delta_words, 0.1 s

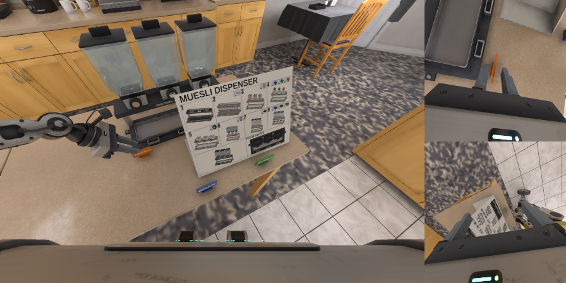R 420 90 347, 0 100 0, 21 0 -98, 110. L -288 437 287, 52 82 24, 42 0 -91, 27. Base. Head 0 54. Camera 1292, 0 81 58, 100 0 0

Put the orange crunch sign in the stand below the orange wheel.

R right 0 L right 7 down 25 away 3 B500500500
